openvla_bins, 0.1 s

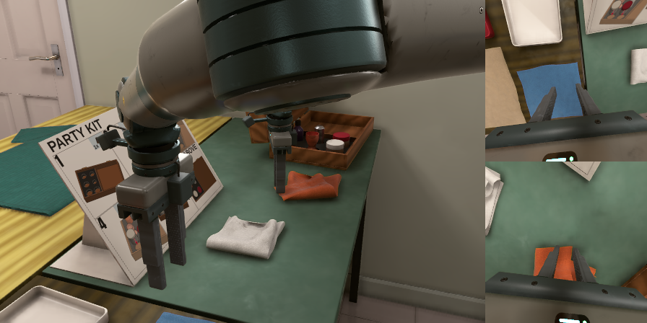R 103 66 1224, 3 92 39, -4 -38 92, 34. L -113 162 667, 3 92 39, 37 -37 85, 50. Base. Camera 558, -3 -92 -39

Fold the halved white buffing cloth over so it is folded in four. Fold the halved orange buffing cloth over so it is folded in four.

128 128 127 128 128 128 32 128 128 128 128 128 128 100 128 128 128
